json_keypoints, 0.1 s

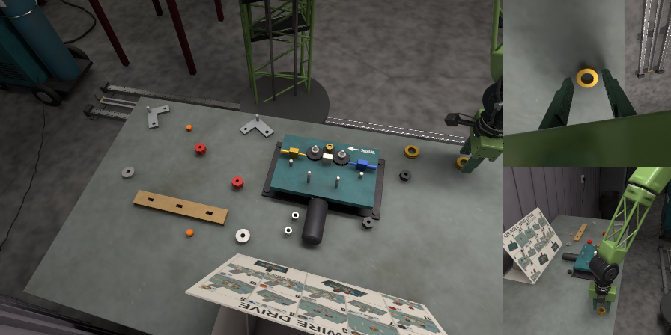R 890 261 869, 0 0 -100, -89 46 0, 49. Base. Camera 1264 -305 1648, -54 3 -84, 20 97 -10
{"arm": {"points": [890.2, 260.4, 988.6, 920.4, 245.0, 868.4, 859.4, 276.6, 868.7]}, "base": [0.0, 0.0, 0.000]}

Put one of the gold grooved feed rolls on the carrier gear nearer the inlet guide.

{"arm": {"points": [889.8, 260.5, 974.8, 920.2, 245.2, 854.7, 859.2, 276.8, 854.9]}, "base": [-0.1, 0.0, -0.001]}
